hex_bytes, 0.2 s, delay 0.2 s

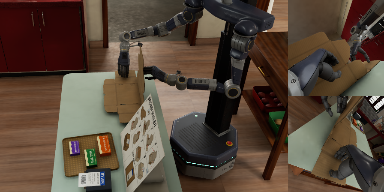R -69 1296 1953, -1 100 -1, 1 -1 -100, 47, tips 15 16 124, 21 78 125, 4 78 125, -12 78 122, -28 80 109. L 52 1211 1809, -79 53 30, 50 85 -18, 25, tips 15 -27 124, 21 -67 126, 4 -67 126, -12 -65 121, -27 -70 109. Base. Camera 2054, 2 60 80, 100 -4 0

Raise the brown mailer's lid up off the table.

7F980380180080080082C80080080080280E7F38008008008008008008008008007837C49627537957ABBB8800800800800800800800800800800800800800800800800800800
